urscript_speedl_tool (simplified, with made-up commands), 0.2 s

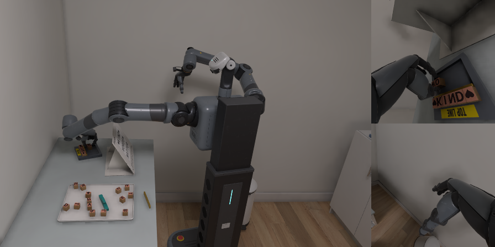R 12 628 1856, 0 100 0, -32 0 95, 96, tips 17 -13 122, 29 106 123, 6 107 125, -18 107 121. L -485 918 1589, -13 96 26, -73 8 -67, 15, tips 16 -25 123, 25 -68 125, 6 -44 65, -13 -42 59. Base. Camera 959, 4 42 91, 100 -8 0

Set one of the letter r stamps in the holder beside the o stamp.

right: speedl(in_tool([0.000, 0.000, 0.000, 0.00, 0.00, 0.00]), a=5)
right: rq_move(0)
right: set_thumb([0.000, 0.000, 0.000])
right: set_index([0.000, 0.000, 0.000])
right: set_middle([0.000, 0.000, 0.000])
right: set_ring([0.000, 0.000, 0.000])
left: speedl(in_tool([0.001, 0.010, -0.112, 0.00, 0.03, -0.03]), a=5)
left: rq_move(211)
left: set_thumb([0.000, 0.000, 0.000])
left: set_index([0.001, -0.005, 0.000])
left: set_middle([0.000, -0.002, 0.016])
left: set_ring([0.001, 0.002, 0.012])
set_base([0.000, 0.000, 0.00])
